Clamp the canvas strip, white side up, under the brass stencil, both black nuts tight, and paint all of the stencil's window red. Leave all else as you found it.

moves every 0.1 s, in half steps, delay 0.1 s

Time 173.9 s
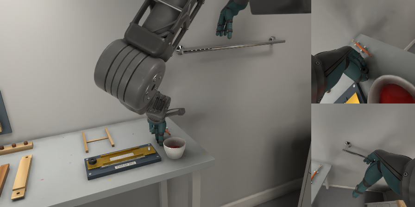C521 R563523497486599502491497600096t515488623i521606624m504606625r487607622e653457509 L496619458499600501509501400026t515475625i524433625m506434626r490460566e484527355

Lt500495500i500505500m500506500
Lt500498499i500501500m500501499
Lt500493498i500502499m500502498r500500499
Lt501489497i499503499m500503498r500500497
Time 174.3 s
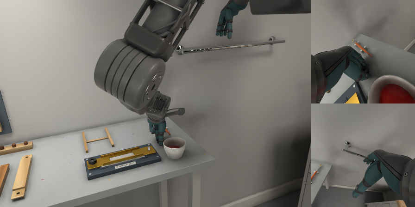C521 R563523497486599502491497600096t515488623i521606624m504606625r487607622e653457509 L496619458499600501509501400021t515473625i524436626m506438626r490460566e484527355

Lt501490498
Li499505499m500505498r500500497
Lr500500497
hold
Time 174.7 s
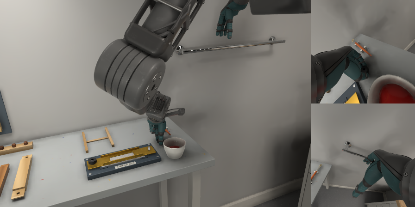C521 R563523497486599502491497600096t515488623i521606624m504606625r487607622e653457509 L496619458499600501509501400020t515471624i523435626m506437625r490460563e484527355

Lr500500497
hold
L500490500t500491498r500499497
L500472500
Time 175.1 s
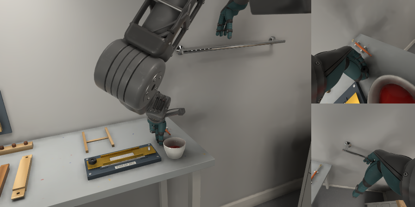C521 R563523497486599502491497600096t515488623i521606624m504606625r487607622e653457509 L496619458499600501509501400020t515472624i524436626m506438625r490460559e484527355

L498450496502498500500
L496434488504492502500r500499498
L493440476508484504500
L487460465514476507500
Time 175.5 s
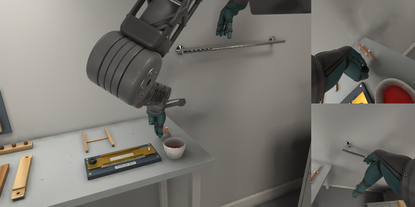C521 R563523497486599502491497599096t515488623i521606624m504606625r487607622e653457509 L495608456498600503513503401020t515472624i524436626m506438625r490458557e482523351

L482480457516472507500
L478488453514468505500e587504437
L476494455506468502500e576502451
L476498457498468498500e557502468
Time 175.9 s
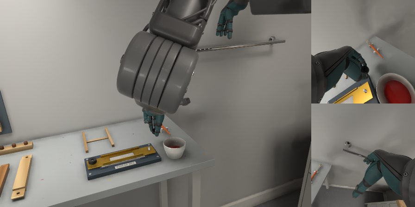C521 R563523497486599502491497600096t515488623i521606624m504606625r487607622e653457509 L491603448493599511532513406020t515472624i524436626m506438625r490458556e496522338

L477504463492470494500e537500481
L479504467490472492500e520500491
L483506473490476492500
L487510477490482492500
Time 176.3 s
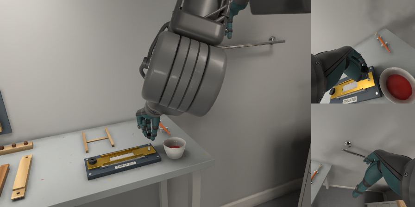C521 R563523497486599502491497600096t515488623i521606624m504606625r487607622e653457509 L487604440495600505552507415020t515472624i524436626m506438625r490458556e504522333

L491516484494486496500
L492522492496492498500
L498520496
L498510500
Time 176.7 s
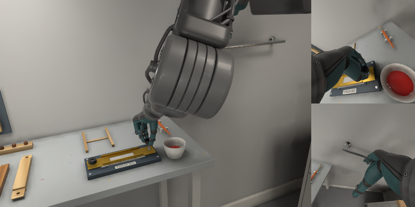C521 R563523497486599502491497600096t515488623i521606624m504606625r487607622e653457509 L485607437499600501559501419020t515472624i524436626m506438625r490458556e507524333

hold
hold
hold
L500502500
L502508500
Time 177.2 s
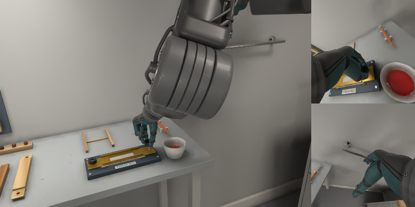C521 R563523497486599502491497599096t515488623i521606624m504606625r487607622e653457509 L485608437498600501559501419020t515472624i524436626m506438625r490458556e507524333

L502512500498498500500
L502512500m500504499r500499500
L502512500
L500512498498500500500
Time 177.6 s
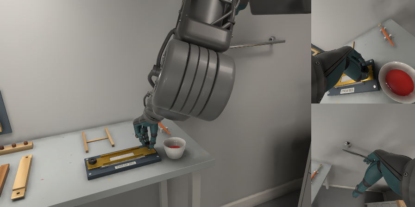C521 R563523497486599502491497600096t515488623i521606624m504606625r487607622e653457509 L486610437499600500559501419020t515472624i524436626m507438625r490458556e508525334

L500500500500500500500
L500494502
L500494500500500500500
hold
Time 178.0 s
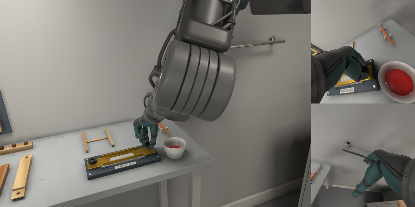C521 R563523497486599502491497600096t515488623i521606624m504606625r487607622e653457509 L486610437498600500559501419020t515472625i524436626m507438626r490457556e508525334

hold
hold
hold
L500492500
L500486500
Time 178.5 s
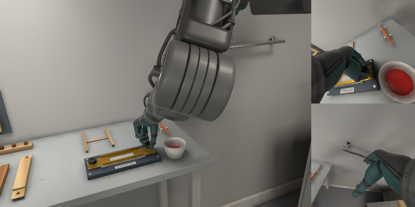C521 R563523497486599502491497600096t515488623i521606624m504606625r487607622e653457509 L486610437499600499559500419020t515472625i524436626m507438626r490457556e508525334

L500488498
hold
hold
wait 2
L500504500t502491498
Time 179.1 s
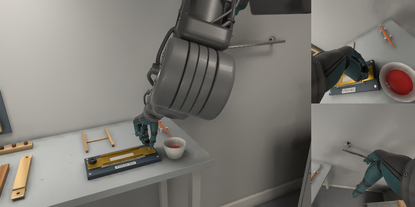C521 R563523497486599502491497600096t515488623i521606624m504606625r487607622e653457509 L486608437499600499559500419020t515472625i524436626m507438626r490457556e507525334

L500508500
L500512500
L500512500
L500512500498500500500
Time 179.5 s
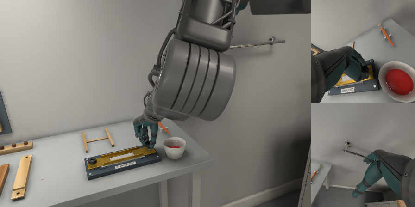C521 R563523497486599502491497600096t515488623i521606624m504606625r487607622e653457509 L486610437499600499559500419020t516472625i524436626m507438626r490457556e508525334

L500512500
hold
hold
Lt500491498m499503499
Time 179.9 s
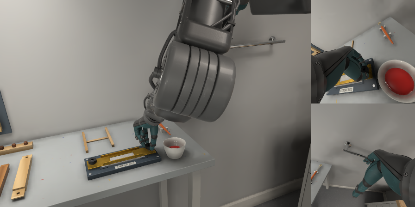C521 R563523497486599502491497600096t515488623i521606624m504606625r487607622e653457509 L486612437499600499559500419020t516472625i523436626m507438625r490457556e508526335

Lt500496499i500502499m500501499
Lt500501500i500499500m501500500
Lt500503500i500498500m501498500
Lt500504500i500496500m500496500
Lt500509500i500491500m499488500r500501503
Lt500506500r500501505
Lt500503500i500495500m500493500r500501505
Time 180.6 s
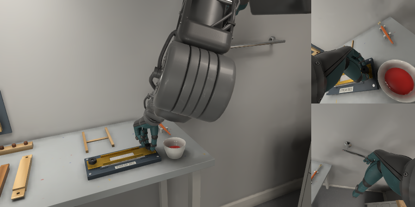C521 R563523497486599502491497600096t515488623i521606624m504606625r487607622e653457509 L486612437499600499559500419030t516477625i524431626m507433625r490457557e508526335

Li500499500m500499500r500501505
Lr500501505
Lr500501504
L490500504
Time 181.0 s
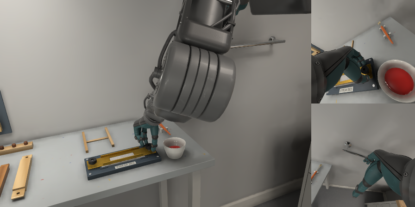C521 R563523497486599502491497600096t515488623i521606624m504606625r487607622e653457509 L486612437499600499559500419039t516480625i524426626m506426626r490459563e508526335

L476498509t499500500
L467496515
L469496517
L475498523t500496500
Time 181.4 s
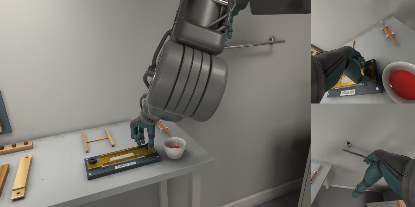C521 R563523497486599502491497600096t515488623i521606624m504606625r487607622e653457509 L483612438499600499559500419040t515481625i524427626m506427626r490459566e505526336

L481498531t500494499
L495498534t502491499
L511498532502500500500t504490499
L523500525t507492499
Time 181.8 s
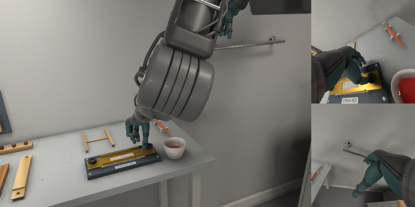C521 R563523497486599502491497600096t515488623i521606624m504606625r487607622e653457509 L478612443498600498559499419041t510483624i524427626m506427626r490459566e502528340

L533502513t508497500
L534504499t508501501
L531504487t505504501
L519502479t502506501
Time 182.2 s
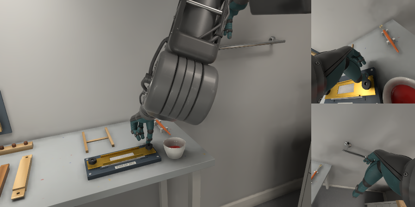C521 R563523497486599502491497600096t515488623i521606624m504606625r487607622e653457509 L483611446498600499559500419031t517473623i524427626m506427626r490459566e505530342

L511502472t499508501
L497502472t497507501e495484482
L487502473t495508501
L475500479t493507501
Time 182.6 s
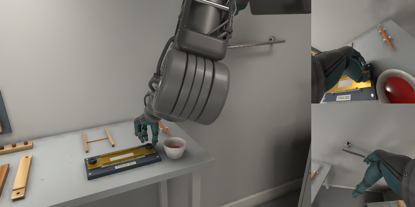C521 R563523497486599502491497600096t515488623i521606624m504606625r487607622e653457509 L486611443499600499559500419033t522475624i524427626m506427626r490459566e507529338

L469500487
L468498501t491500500
L471498515t492496500
L479498525t494493499
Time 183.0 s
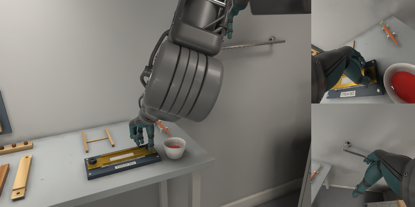C521 R563523497486599502491497600096t515488623i521606624m504606625r487607622e653457509 L481612439499600498559499420046t516487625i524427626m506427626r490459566e504526337

L489498530t498491499
L503498530t501490499
L515498529t505491499
L525498521t508492500
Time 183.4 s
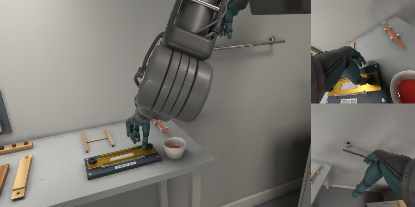C521 R563523497486599502491497600096t515488623i521606624m504606625r487607622e653457509 L478612443498600498559500419041t507483624i524427626m506427626r490459566e502528341

L534500509t510496500
L534504495t510501501
L529504483t508505502
L517504475t505509502
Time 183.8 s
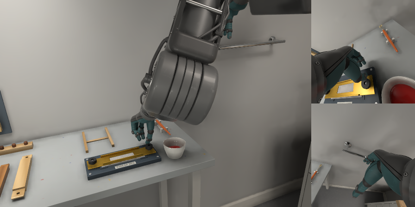C521 R563523497486599502491497600096t515488623i521606624m504606625r487607622e653457509 L483611446498600499559500419028t514470622i524427626m506427626r490459566e505530342

L505504470t501511502
L493504472t497512502
L483502473t494511501
L473500483t493508501
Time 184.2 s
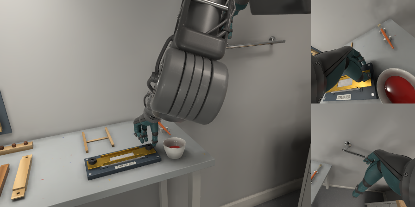C521 R563523497486599502491497600096t515488623i521606624m504606625r487607622e653457509 L485612442499600499559500419035t523477624i524427626m506427626r490459566e507528338

L466498493t492503500
L470498509t492498499
L475498519t493495499
L485498527t495492499
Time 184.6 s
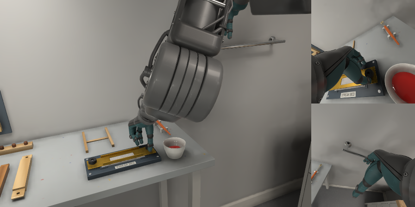C521 R563523497486599502491497600096t515488623i521606624m504606625r487607622e653457509 L481612439499600499559500420047t516489625i524427626m506427626r490459566e504527338

L495498532t498490499e487510521
L509498530t502488499
L519498527t506488500
L529500515t510491500
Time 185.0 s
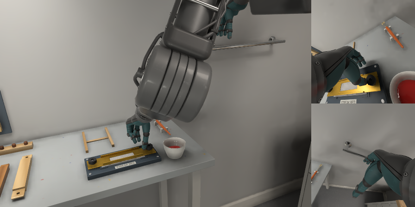C521 R563523497486599502491497599096t515488623i521606624m504606625r487607622e653457509 L479612444498600498559500419042t506483623i524427626m506427626r490459566e501528341

L536502503t510497501
L530504489t510502501
L523504479t507507502
L511504472t504510502
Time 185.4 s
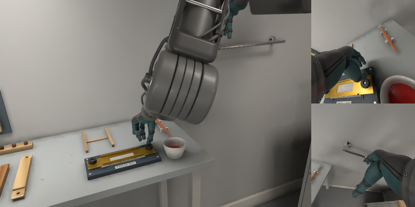C521 R563523497486599502491497600096t515488623i521606624m504606625r487607622e653457509 L483612446498600499559500419028t514470623i524427626m506427626r490459566e505530342

L501504470t500512502
L487502471t496512502
L477502477t494511501
L469500487t493507500
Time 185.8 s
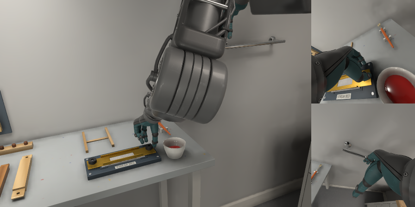C521 R563523497486599502491497600096t515488623i521606624m504606625r487607622e653457509 L485612441499600499559500419036t524478624i524427626m506427626r490459566e506528338

L466498501t492502500
L473498513t491497499
L479498523t492493499
L491498530t495489499
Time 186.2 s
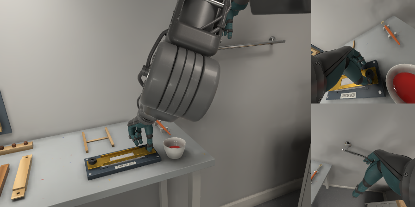C521 R563523497486599502491497600096t515488623i521606624m504606625r487607622e653457509 L480612440499600498559500420049t516490625i524427626m506427626r490459566e503527338

L501498532t499488499
L515498529t504488500
L525500523t508490500
L532502511t510494500
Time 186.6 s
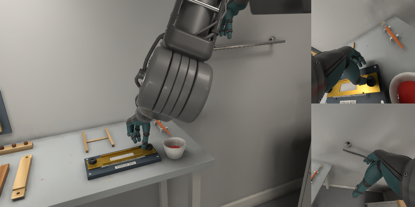C521 R563523497486599502491497600096t515488623i521606624m504606625r487607622e653457509 L479612445498600498559500419038t505480623i524427626m506427626r490459566e502529342

L534504495t510500501e514502495
L527504483t508504502
L519504475t506508502
L507504470t502512502
